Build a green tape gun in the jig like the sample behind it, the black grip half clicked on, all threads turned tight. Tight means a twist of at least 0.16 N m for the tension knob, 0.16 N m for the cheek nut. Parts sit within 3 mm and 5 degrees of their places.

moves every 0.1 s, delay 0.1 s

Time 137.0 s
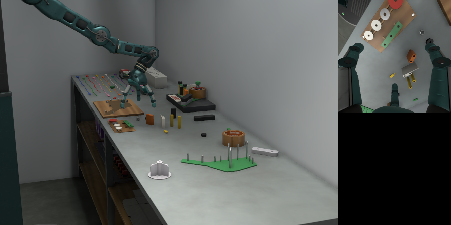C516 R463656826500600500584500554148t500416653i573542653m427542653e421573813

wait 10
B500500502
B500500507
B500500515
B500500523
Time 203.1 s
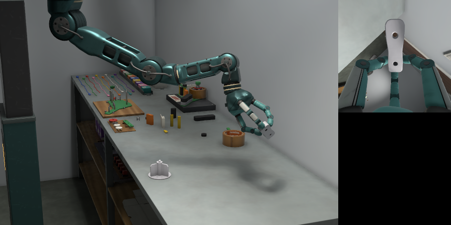C516 R574626627559556441554419477031t500477652i523513652m481511652e487587673

R479518477492473523500t501517492i481483489m515494493
R474519478494473524500t501517492i481483489m515494493
R470521480497473525500t501517492i481483489m515494493
R466521482499474526500t501517492i481483488m514494493
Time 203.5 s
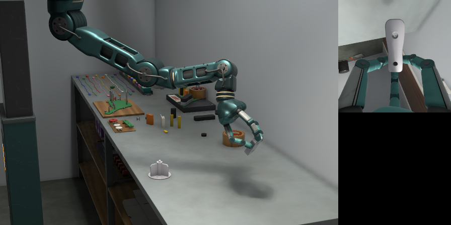C516 R565634617558570458580441512031t500477652i523513652m481511652e484588666

R461520484501475527500t501517492i481483488m514494493
R457519485503475527500t501517492i481483489m514494494
R453518485505476527500t501517492i482483489m514494494
R449515487507476527500t501517492i482483489m514494494
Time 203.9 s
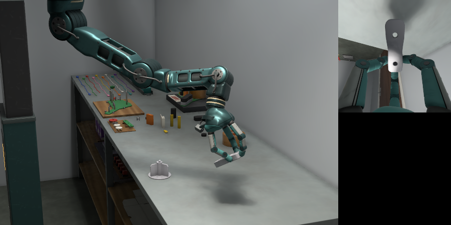C516 R548643611538590479587473542031t500477652i523513652m481511652e481587659

R448512489508478526500t501517492i482483489m514494494
R451511491508481523500t501517492i482483489m514494494
R460509493508485519500t501517492i482483489m514494494
R475509496505491512500t501517492i482483489m514494494
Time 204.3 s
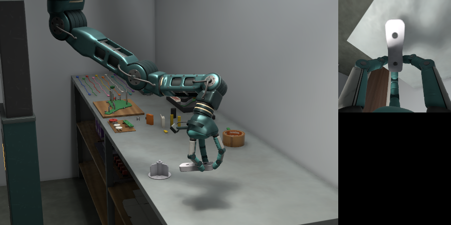C516 R526649606509600496576496565031t500477652i523513652m481511652e478587653

R489508499502496506500t501517492i482483489m514494494
R496506500t501517492i482483489m514494494
Rt501517492i482483489m514494494
R500500500500500500500t501517492i482482489m514494494
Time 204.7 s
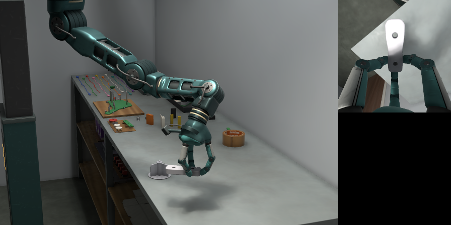C516 R521652606500600500572500570031t500477652i523513652m481511652e478587653

Rt501517492i482482489m514495494
Rt501517492i482482489m514495494
Rt501517492i482482489m514495494
Rt501517492i482482489m514495494 B500500504
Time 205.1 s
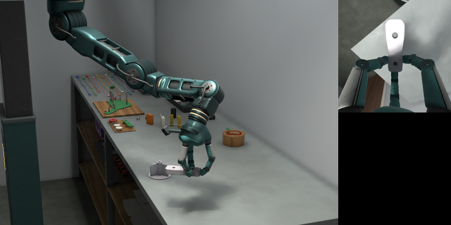C516 R521652605500600500572500570031t500477652i523513652m481511652e478586652

Rt501517492i482482489m513495494 B499500510
Rt501517492i482482489m513495494 B499500518
Rt501517492i482482489m513495494 B498500526
R500499502500499500500t501517492i483482489m513495494 B498500533
